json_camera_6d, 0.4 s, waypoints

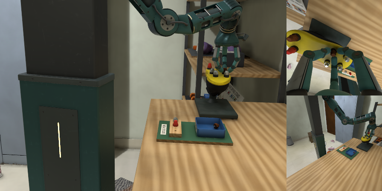R 333 -110 1224, 2 96 27, -14 27 -95, 21, tips 0 -20 153, 16 9 153, -15 9 152. Base. Camera 1207, 1 -97 -25
{"arm": {"position": [0.333, -0.110, 1.224], "rotation": [0.990, 0.014, -0.143, -0.141, 0.270, -0.952], "gripper": 0.021, "thumb": [0.000, -0.020, 0.153], "index": [0.016, 0.009, 0.153], "middle": [-0.015, 0.009, 0.152]}, "base": [0.000, 0.000, 0.000]}

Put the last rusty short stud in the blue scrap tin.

{"arm": {"position": [0.333, -0.110, 1.225], "rotation": [0.793, 0.141, -0.592, -0.608, 0.236, -0.758], "gripper": 0.023, "thumb": [0.000, -0.020, 0.152], "index": [0.017, 0.010, 0.152], "middle": [-0.016, 0.010, 0.152]}, "base": [0.000, 0.000, 0.000]}
